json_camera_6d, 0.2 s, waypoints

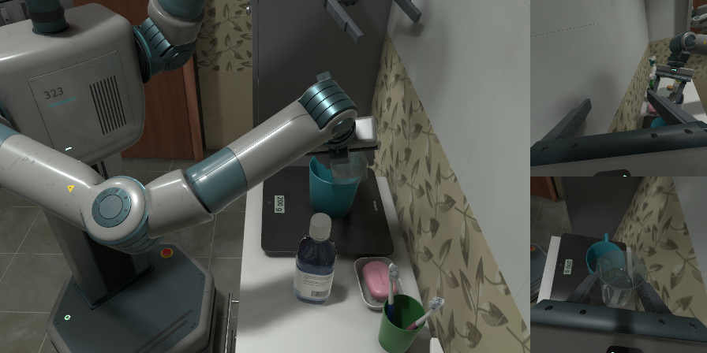R 171 -33 888, 30 26 92, 95 -7 -29, 75. L 251 -312 896, 43 80 -42, -90 38 -19, 128. Camera 786, 1 -75 -66
{"right": {"position": [0.171, -0.033, 0.888], "rotation": [0.007, -0.963, 0.269, 0.953, -0.074, -0.292], "gripper": 0.075}, "left": {"position": [0.251, -0.312, 0.896], "rotation": [-0.009, -0.466, -0.885, -0.904, 0.382, -0.192], "gripper": 0.128}}

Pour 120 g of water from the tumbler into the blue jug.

{"right": {"position": [0.147, -0.019, 0.837], "rotation": [0.130, -0.977, 0.171, 0.928, 0.059, -0.369], "gripper": 0.062}, "left": {"position": [0.251, -0.313, 0.896], "rotation": [-0.010, -0.466, -0.885, -0.904, 0.383, -0.192], "gripper": 0.128}}
